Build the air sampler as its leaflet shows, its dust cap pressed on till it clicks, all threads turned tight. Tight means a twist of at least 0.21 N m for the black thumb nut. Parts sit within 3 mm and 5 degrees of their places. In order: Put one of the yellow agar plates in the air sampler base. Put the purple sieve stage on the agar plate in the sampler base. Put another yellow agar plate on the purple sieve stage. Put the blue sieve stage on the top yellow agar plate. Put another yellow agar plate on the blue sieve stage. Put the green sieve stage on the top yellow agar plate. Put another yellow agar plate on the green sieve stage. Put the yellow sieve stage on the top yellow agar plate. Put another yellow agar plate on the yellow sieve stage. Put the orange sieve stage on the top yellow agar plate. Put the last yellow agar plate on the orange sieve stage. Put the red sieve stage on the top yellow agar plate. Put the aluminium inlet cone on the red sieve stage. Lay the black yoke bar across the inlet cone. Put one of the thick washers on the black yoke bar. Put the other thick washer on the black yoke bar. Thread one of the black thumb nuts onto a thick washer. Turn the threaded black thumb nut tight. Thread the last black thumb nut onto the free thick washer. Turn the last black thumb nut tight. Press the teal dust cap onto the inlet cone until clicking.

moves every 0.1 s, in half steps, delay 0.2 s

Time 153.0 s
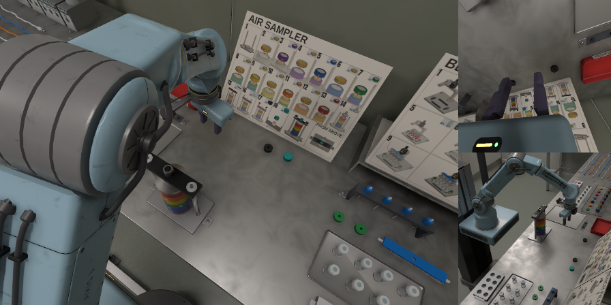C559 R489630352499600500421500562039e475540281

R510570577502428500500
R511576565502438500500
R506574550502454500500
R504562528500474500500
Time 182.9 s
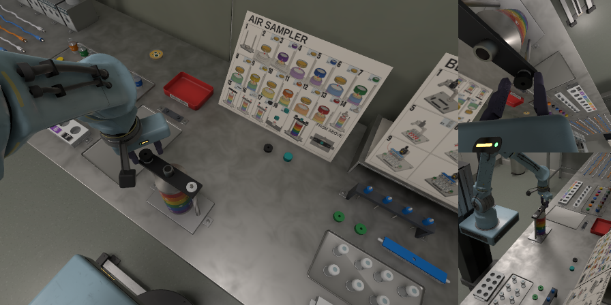C559 R456616313500600500418500443041e462518247

R515500495500398500500
R516502497500398500500
R514500500500396500500e538510498
R513500504500392500500e547514501
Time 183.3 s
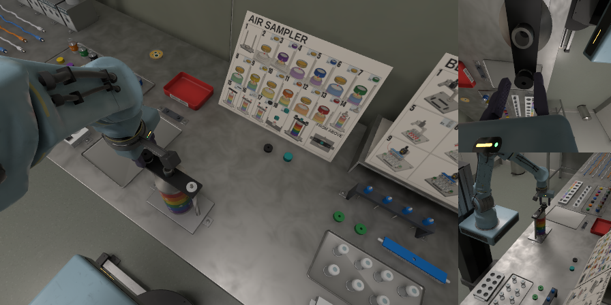C559 R459616312500600500481500402041e467519245

R512500510500388500500
R508500513500398500484
R506500509500438500500
R501502506500478500500
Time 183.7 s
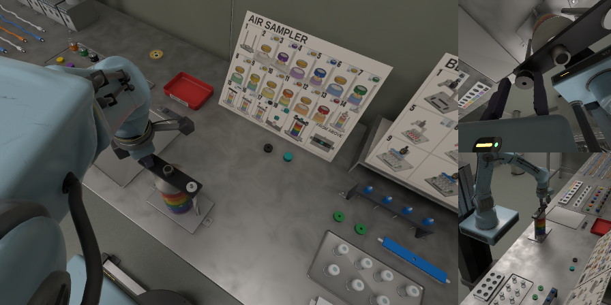C559 R462616313500600500560500420041e476521245

hold
R498502500500510500496
R493502497500550500500
R491502493500590500500
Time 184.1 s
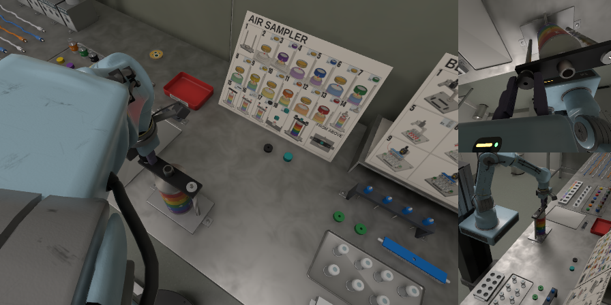C559 R463616314500600500580500440027e480523246

R487502494500608500500
R487500496500608500500
R486500500500606500500
R486500502500606500500
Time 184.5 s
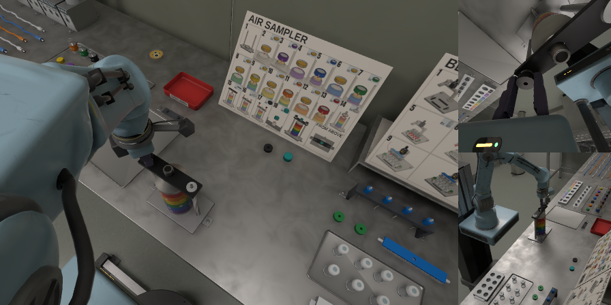C559 R461616313500600500535500406027e473520245

R486500504500604500500
R487500506500600500500
R489500508500602500500
R489500510500604500500
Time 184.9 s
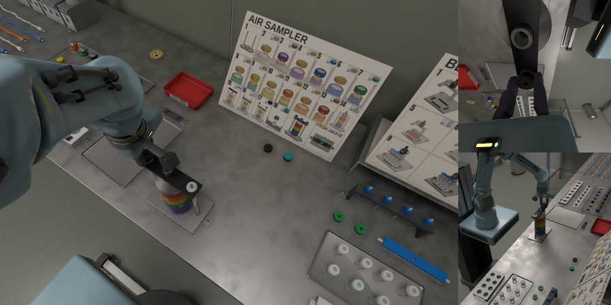C559 R459616313500600500458500409027e465519246

R492500511500602500500
R494500511500600500500
R496500513502602500500
R498500512502604500500
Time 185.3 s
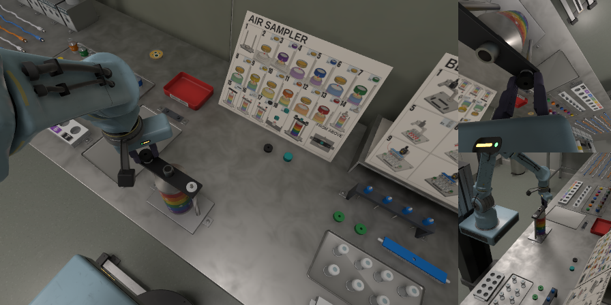C559 R457616315500600500406500466027e461518248

R500500512500604500500
R502500512500606502500
R504500512500608502500
R506500509500608502500
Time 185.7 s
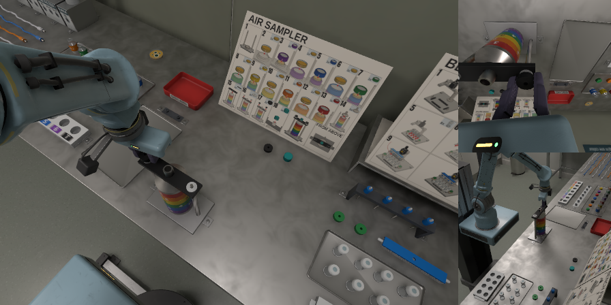C559 R457617317501600500409500542027e458518250

R507500507500608502500
R509500505500602500500e497500505
R505500503500566500500
R500500502500526502500
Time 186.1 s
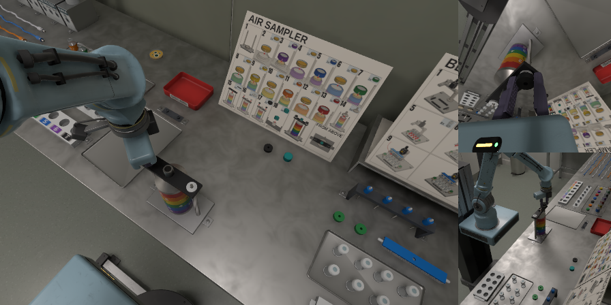C559 R459617319500600500468500595027e456519252

hold
hold
R502500502500546500500
R508500501500590500500
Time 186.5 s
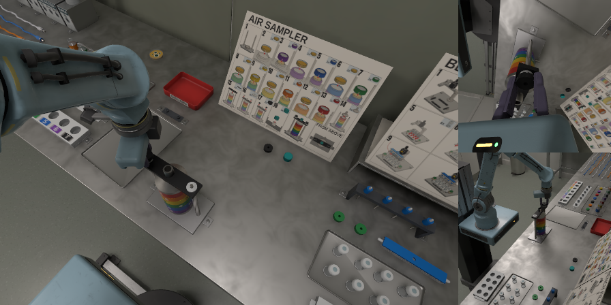C559 R460617319500600500498500600027e456519252

R510500498500606500500
R509500494502608500500
R507500493502610500500
R505500491500608502490
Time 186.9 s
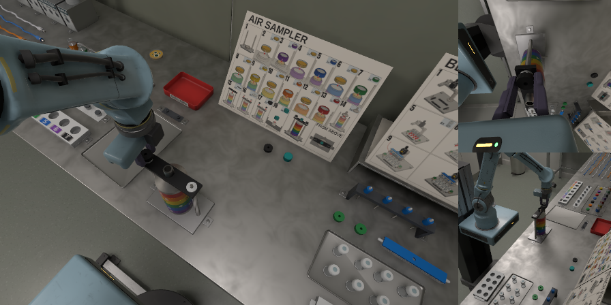C559 R462617319500600499549500587027e454519252

R503500493500576502500
R499500496500532500500
hold
R498500500500502500500
